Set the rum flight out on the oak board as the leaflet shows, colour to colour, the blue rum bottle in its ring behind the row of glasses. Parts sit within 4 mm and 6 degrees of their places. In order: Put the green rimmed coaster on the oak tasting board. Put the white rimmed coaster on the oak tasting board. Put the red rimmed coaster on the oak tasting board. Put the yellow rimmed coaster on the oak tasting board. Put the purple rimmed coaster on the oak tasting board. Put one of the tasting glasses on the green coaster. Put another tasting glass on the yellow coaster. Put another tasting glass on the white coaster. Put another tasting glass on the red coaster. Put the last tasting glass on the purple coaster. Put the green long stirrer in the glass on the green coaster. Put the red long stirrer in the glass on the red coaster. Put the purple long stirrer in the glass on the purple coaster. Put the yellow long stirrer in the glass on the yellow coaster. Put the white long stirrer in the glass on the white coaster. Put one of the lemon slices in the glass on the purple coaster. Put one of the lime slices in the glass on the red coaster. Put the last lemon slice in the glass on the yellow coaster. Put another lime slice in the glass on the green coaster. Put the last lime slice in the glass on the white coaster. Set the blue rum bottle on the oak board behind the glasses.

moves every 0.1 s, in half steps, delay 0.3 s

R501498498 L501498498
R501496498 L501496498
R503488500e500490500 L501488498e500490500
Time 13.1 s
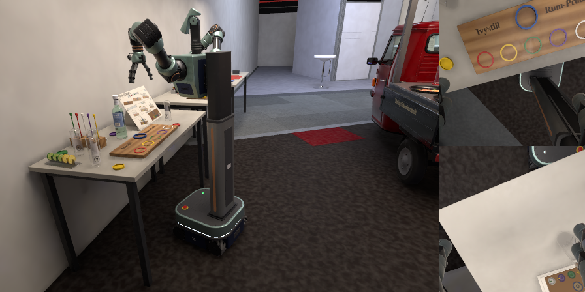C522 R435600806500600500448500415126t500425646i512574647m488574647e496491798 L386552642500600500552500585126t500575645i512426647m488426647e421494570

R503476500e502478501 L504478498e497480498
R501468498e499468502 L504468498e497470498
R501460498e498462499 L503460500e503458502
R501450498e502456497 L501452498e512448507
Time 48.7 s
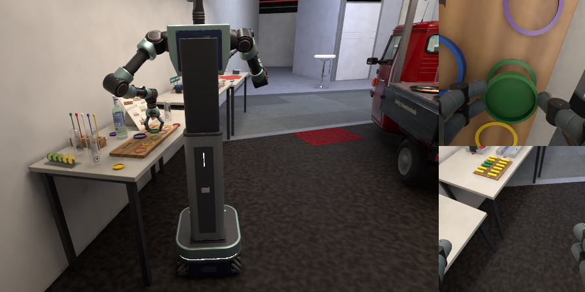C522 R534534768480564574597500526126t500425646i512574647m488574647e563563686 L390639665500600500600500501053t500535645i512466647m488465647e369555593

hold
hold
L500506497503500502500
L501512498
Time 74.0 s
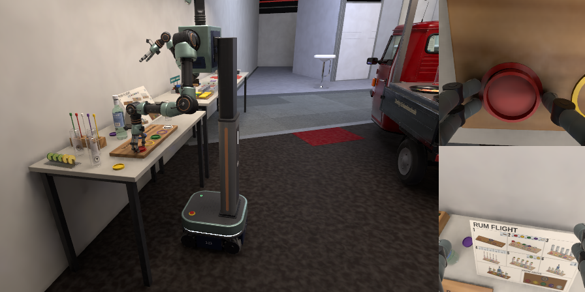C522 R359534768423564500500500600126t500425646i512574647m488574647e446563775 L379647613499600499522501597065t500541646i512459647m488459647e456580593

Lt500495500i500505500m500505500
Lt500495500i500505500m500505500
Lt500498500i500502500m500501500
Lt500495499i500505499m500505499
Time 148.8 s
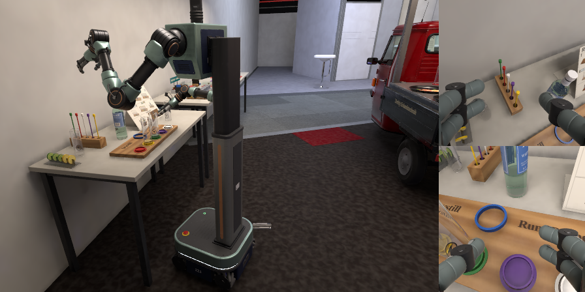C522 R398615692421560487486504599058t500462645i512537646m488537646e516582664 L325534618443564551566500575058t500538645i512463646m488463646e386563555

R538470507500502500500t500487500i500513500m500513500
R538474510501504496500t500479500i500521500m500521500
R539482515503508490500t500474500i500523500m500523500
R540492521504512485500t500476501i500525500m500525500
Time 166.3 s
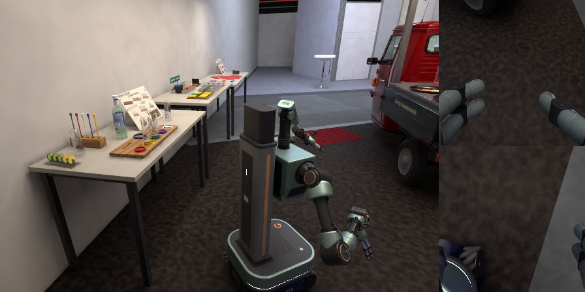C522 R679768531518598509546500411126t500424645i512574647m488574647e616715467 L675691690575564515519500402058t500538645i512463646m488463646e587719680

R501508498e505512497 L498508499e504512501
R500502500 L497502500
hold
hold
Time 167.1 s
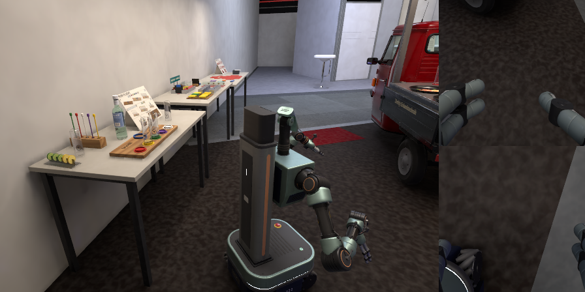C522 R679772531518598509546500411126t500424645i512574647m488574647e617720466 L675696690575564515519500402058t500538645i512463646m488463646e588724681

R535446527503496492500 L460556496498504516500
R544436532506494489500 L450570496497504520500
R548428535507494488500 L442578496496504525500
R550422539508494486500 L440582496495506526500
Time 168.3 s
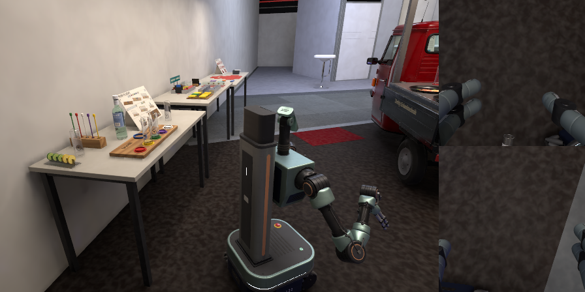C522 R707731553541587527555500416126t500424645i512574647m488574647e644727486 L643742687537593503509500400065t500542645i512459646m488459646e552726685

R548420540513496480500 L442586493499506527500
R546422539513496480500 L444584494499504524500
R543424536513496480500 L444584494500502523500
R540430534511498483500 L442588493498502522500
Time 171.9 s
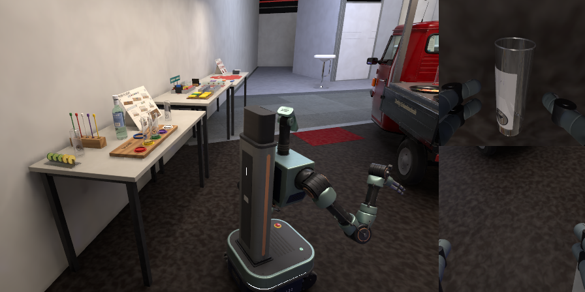C522 R728695571561565546560500420126t500424645i512574647m488574647e663724513 L582841682474597500500500400065t500542645i512459646m488459646e541742648

L497512500t500488500i500512500m500512500
Lt500499500i500501500m500501500
Lt500488497i500507498m500507498
Lt500477493i500516496m500516496
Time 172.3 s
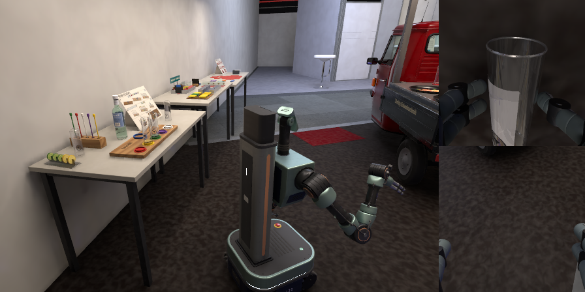C522 R728695571561565546560500420126t500424645i512574647m488574647e663724513 L580850681474597500500500400047t500532645i512469646m488468646e545742648

Lt500471489i500521494m500521494
hold
Lt500470489i500524493m500524493
Lt500471489
L500496500
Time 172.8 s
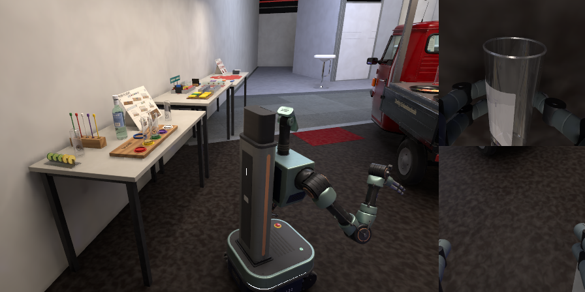C522 R728695571561565546560500420126t500424645i512574647m488574647e663724513 L580850681474597500500500400043t500530645i512470646m488470646e545742648

L500488500
L500476500
L500466500
L500458500
L500450500
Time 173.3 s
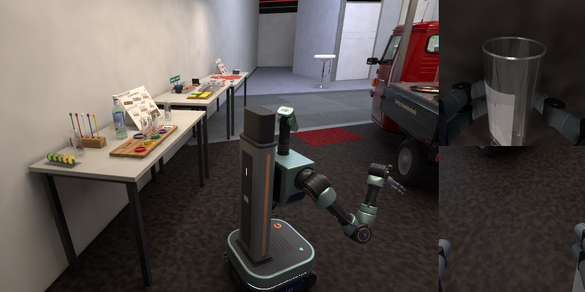C522 R728695571561565546560500420126t500424645i512574647m488574647e663724513 L580849681474597500500500400043t500530645i512470646m488470646e543742648

L500446500
L506446502500500497500
L514444501501498493500
L527438501498496486500
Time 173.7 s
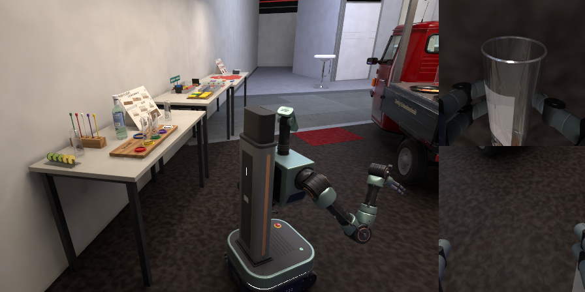C522 R728695571561565546560500420126t500424645i512574647m488574647e663724513 L580839681475597500500500400043t500530645i512470646m488470646e536740648

L540426504499496479500
L548418504501494473500
L553414503502492471500
L558414504501494470500
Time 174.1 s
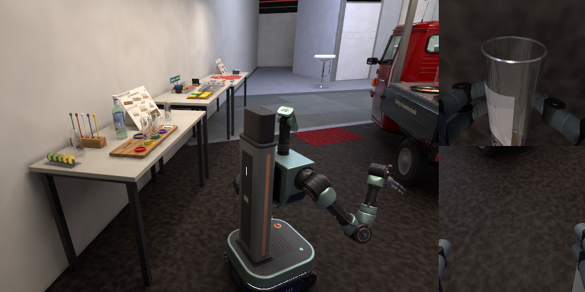C522 R728695571561565546560500420126t500424645i512574647m488574647e663724513 L585827682483599499501500400043t500530645i512470646m488470646e528736653

L558414504502494468500
L560414504501494466500
L562414502501494466500
L560418504503494467500
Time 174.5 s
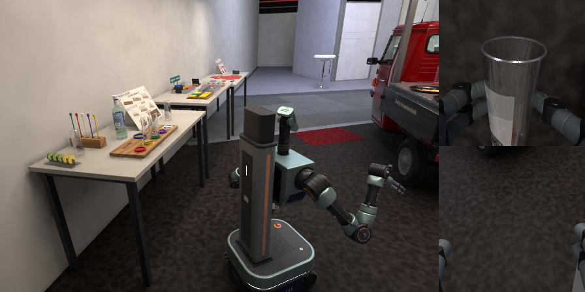C522 R728695571561565546560500420126t500424645i512574647m488574647e663724513 L597808683505600501506500400043t500530645i512470646m488470646e520727663

L565416505503494467500
L563418504503494467500
L566418503506494464500
L566420503506494464500
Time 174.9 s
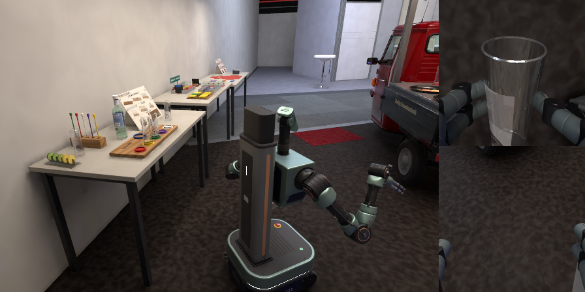C522 R728695571561565546560500420126t500424645i512574647m488574647e663724513 L611791684530595504511500401043t500530645i512470646m488470646e516717675

L568420505506496464500
L565422505506496464500
L565422505506494464500
L566420503507494462500
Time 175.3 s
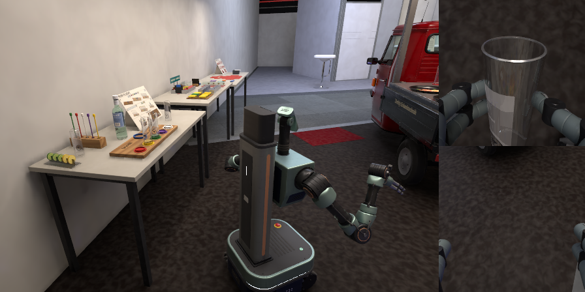C522 R728695571561565546560500420126t500424645i512574647m488574647e663724513 L626773685553584509515500401043t500530645i512470646m488470646e517709684

L566420503508494463500
L565420505508494463500
L563418504507494465500
L563416504509494466500
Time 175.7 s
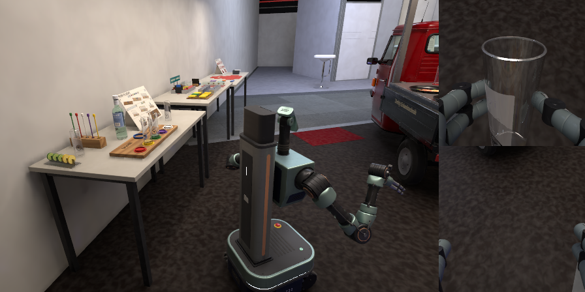C522 R728695571561565546560500420126t500424645i512574647m488574647e663724513 L641756686574566514519500402043t500530645i512470646m488470646e520713683

L559420506509494466500
L550430504509494469500
L542442502507494475500
L532456502505496481500
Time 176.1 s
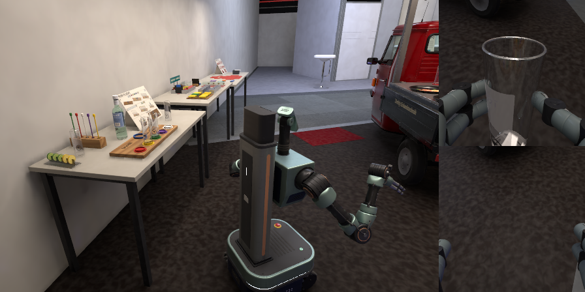C522 R728695571561565546560500420126t500424645i512574647m488574647e663724513 L656738687587544521524500403043t500530645i512470646m488470646e528726674

L522470502504498488500
L510482500502498494500
hold
hold
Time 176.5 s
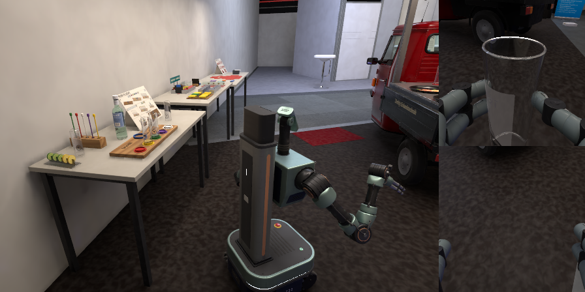C522 R728695571561565546560500420126t500424645i512574647m488574647e663724513 L665727688592528526527500404043t500530645i512470646m488470646e536734665

hold
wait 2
R498494499 L498494499
R498488499e500492500 L498488499e498488503
R498482499e497484500 L497480500e499480502
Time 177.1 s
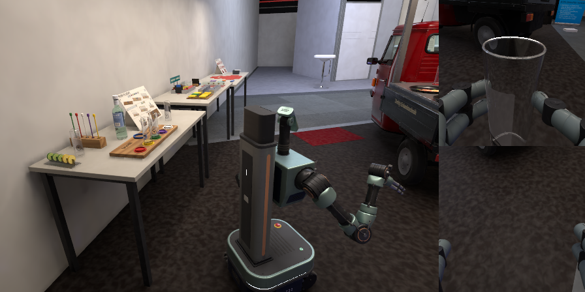C522 R728695571561565546560500420126t500424645i512574647m488574647e663724513 L665726688593526527528500404043t500530645i512470646m488470646e536735664

R498476499e497478500 L497476500e498474499
R500470500e497472500 L498470499e500472500
R500464500e499466502 L500464500e501466498
R498456499e499460502 L500456500e500460500
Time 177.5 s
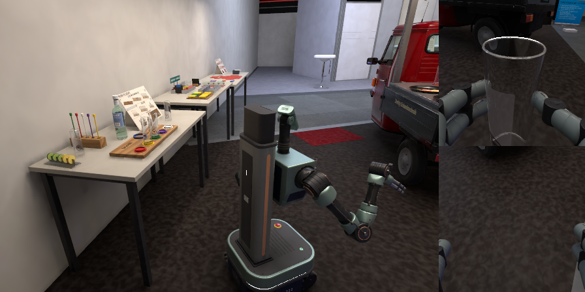C522 R728692571561565546560500420126t500424645i512574647m488574647e664721513 L665722688593526527528500404043t500530645i512470646m488470646e536731665

R498452499e502456501 L498450499e500456503
R498448499e505454504 L498446499e502456507
R498446499e505454504 L498446499e502456507
R498452499e503458502 L498452499e502458504
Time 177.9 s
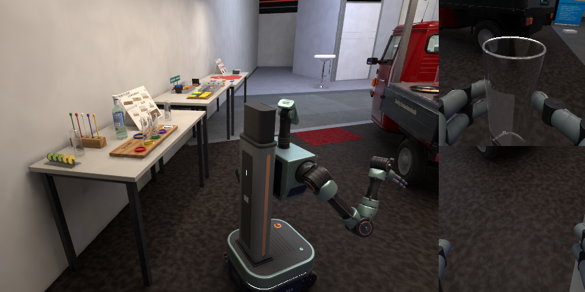C522 R728683571561565546560500420126t500424645i512574647m488574647e664712513 L665714688593526527528500404043t500530645i512470646m488470646e536723665

R498456499e499460502 L498454499e500458503
R498460499e497462500 L498456499e500460500
R498458499e497462500 L498458499e500460500
R498456499e499460502 L498456499e500460500
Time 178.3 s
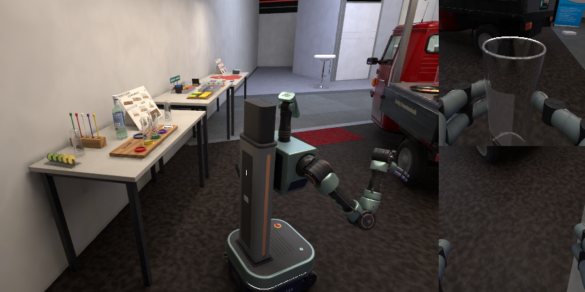C522 R728672571561564546560500420126t500424645i512574647m488574647e665702514 L665703688593526527528500404043t500530645i512470646m488470646e536713666

R498458499e497460500 L498458499e501460498
R498456499e499460502 L498456499e500458500
R498458499e497460500 L498458499e500460500
R498456499e499460502 L498454499e502458501
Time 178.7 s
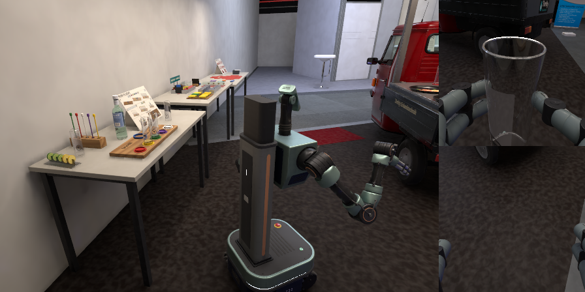C522 R728664571561565546560500420126t500424645i512574647m488574647e665693514 L665694688593526527528500404043t500530645i512470646m488470646e536704666

R498456499e499460502 L498456499e500458500
R498458499e497462500 L498458499e501460498
R498456499e499460502 L500456500e502460501
R498456499e499460502 L500454500e502458501
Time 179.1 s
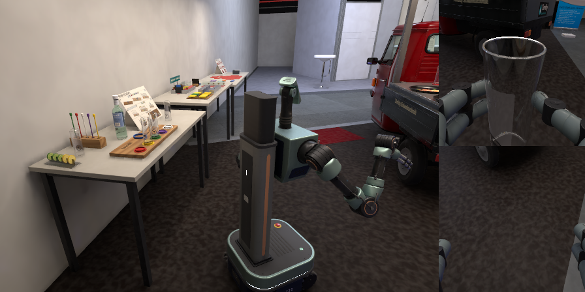C522 R728654571561565546560500420126t500424645i512574647m488574647e665684514 L665685688593526527528500404043t500530645i512470646m488470646e536695666

R498454499e499458502 L498452499e500458503
R498456499e499460502 L498454499e500458500
R498458499e497462500 L498458499501500498500e498460499
R498460499e497462500 L498458499e500460497
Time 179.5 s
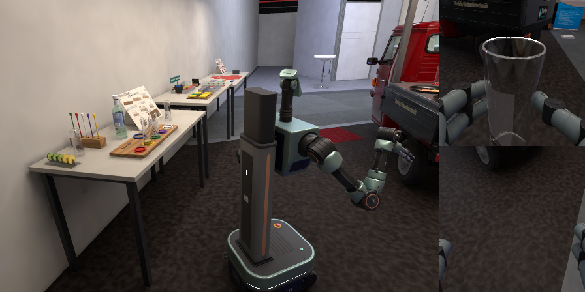C522 R728645571561565546560500420126t500424645i512574647m488574647e665675514 L665676688593526527528500404043t500530645i512470646m488470646e536686666

R498456499e499460502 L498456499e502460501
R498456499e499460502 L498454499e502458501
R498458499e497460500 L498456499e500458500
R498458499e497460500 L498458499e500460500
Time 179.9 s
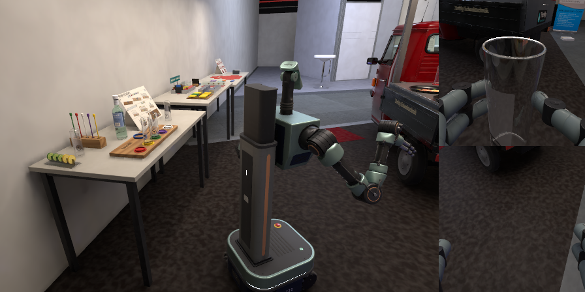C522 R728636571561565546560500420126t500424645i512574647m488574647e665666514 L666667688593526527528500404043t500530645i512470646m488470646e536677666

R498452499e502458501 L498454499e502458501
R498456499e499460502 L498456499e502460501
R498458499e499460502 L498456499e502458501
R498458499e497462500 L498456499e502460501
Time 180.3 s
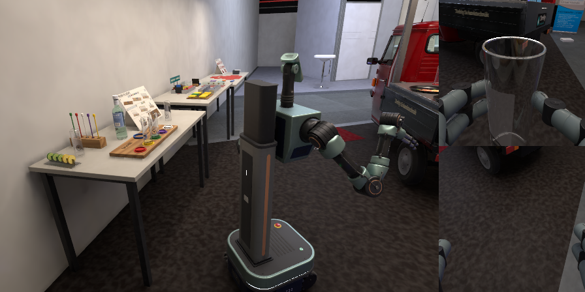C522 R729627571561564546560500420126t500424645i512574647m488574647e665657514 L666658688593526527528500404043t500530645i512470646m488470646e536668666

R498456499e499460502 L498454499e502458501
R498458499e497460500 L498458499e500460500
R498456499e497460500 L498456499e500458500
R497456498e498458499 L497456498e500458500
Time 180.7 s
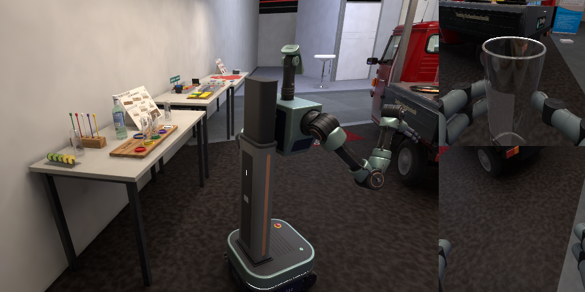C522 R729618571561564546560500420126t500424645i512574647m488574647e665648514 L666649688593526527528500404043t500530645i512470646m488470646e536659666

R497456498e498460499 L497456498e502458501
R498458499e499462502 L498458499e502460501
R498458499e499460502 L498456499e502460501
R498458499e499462502 L498456499e502460501
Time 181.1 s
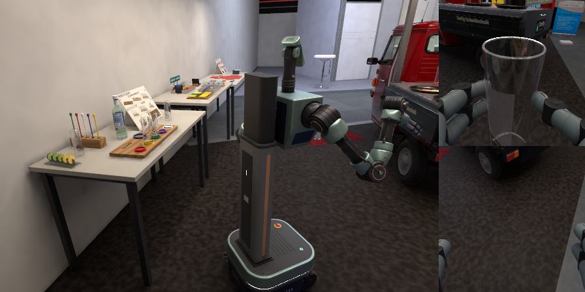C522 R728609571561565546560500420126t500424645i512574647m488574647e665639514 L665640688593526527528500404043t500530645i512470646m488470646e536650666

R498458499e499462502 L498458499e502460501
R498462499e496464499 L498460499e501462498
R498470499e491468495 L498468499e501464493
R498476499e492474497 L498476499e501472493
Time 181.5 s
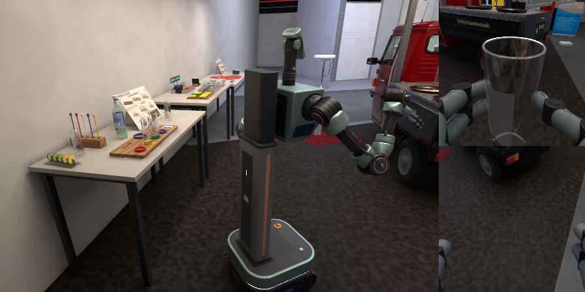C522 R729600571561564546560500420126t500424645i512574647m488574647e665630514 L666631688593526527528500404043t500530645i512470646m488470646e536641666

R497482498e496484499 L498482499e501482496
R498488499e499492502 Le502492501
R498494499e500498503 L498494499
hold
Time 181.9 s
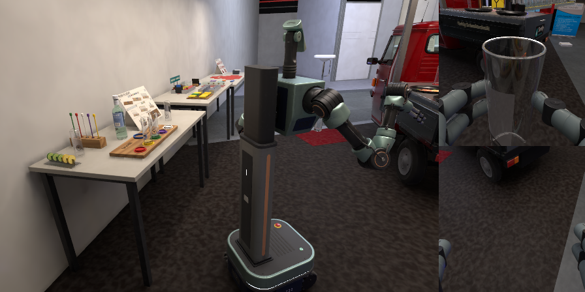C522 R728596571561565546560500420126t500424645i512574647m488574647e663625513 L666626688593526527528500404043t500530645i512470646m488470646e536635664

hold
hold
R498494499 L497492500
R498488499e500492503 L497488500e501490506
R498480499e499484502 L498478499e502482501
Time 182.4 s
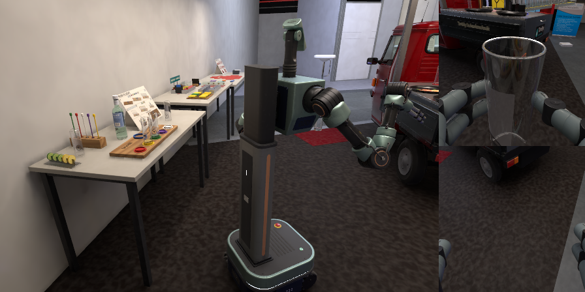C522 R729595571561565546560500420126t500424645i512574647m488574647e663624513 L666626688593526527528501404043t500530645i512470646m488470646e536635664

R497470498e497474500 L497470498e503472500
R497462498e499466502 L497462498e502464501
R498454499e500458503 L498452499e502458504
R498448499e503454505 L498446499e505456507
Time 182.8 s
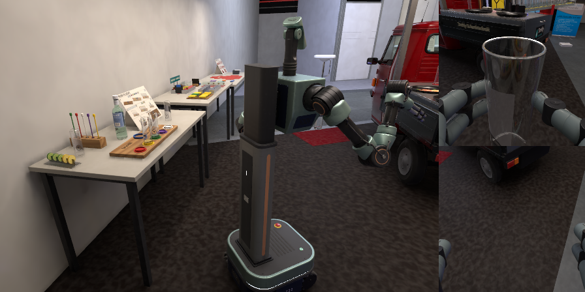C522 R729592571561565546560500420126t500424645i512574647m488574647e664621513 L666622688593526527528500404043t500530645i512470646m488470646e536631665

R498444499e506452505 L498444499e504454508
R498452499e502458504 L498452499e502458504
R497456498e499460502 L498454499e502458501
R497458498e497460500 L497456498e502458501
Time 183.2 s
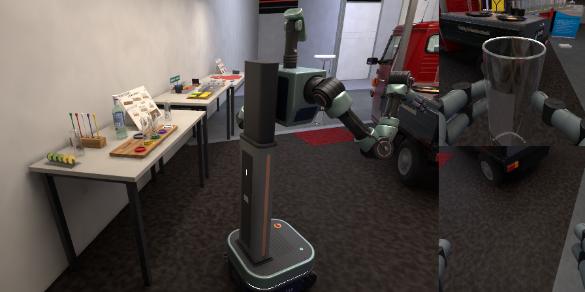C522 R729581571561564546560500420126t500424645i512574647m488574647e665611514 L666612688593526527528500404043t500530645i512470646m488470646e536622666

R497456498e499460502 L497456498e502458501
R498458499e499460502 L497458498e503460500
R498458499e500460503 L498456499e502460501
R498458499e499460502 L498456499e502460501
